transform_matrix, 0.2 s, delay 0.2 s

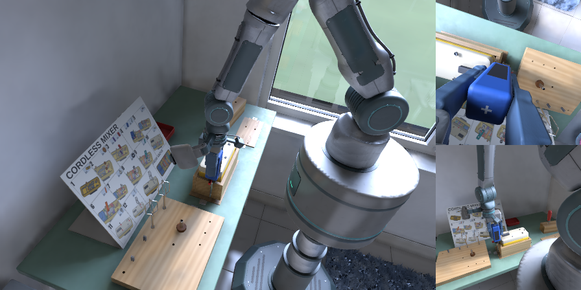R 435 93 954, -1 -1 -100, 12 99 -1, 41. Base. Camera 351 767 1661, 8 -75 -66, -97 -20 10
matrix: -0.992 0.124 -0.011 0.435 0.124 0.992 -0.014 0.093 0.010 -0.015 -1.000 0.954; gripper: 0.041
base: 0.000 0.000 0.000

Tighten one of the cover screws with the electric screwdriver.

matrix: -0.992 0.125 -0.012 0.437 0.125 0.992 -0.015 0.105 0.010 -0.017 -1.000 0.963; gripper: 0.032
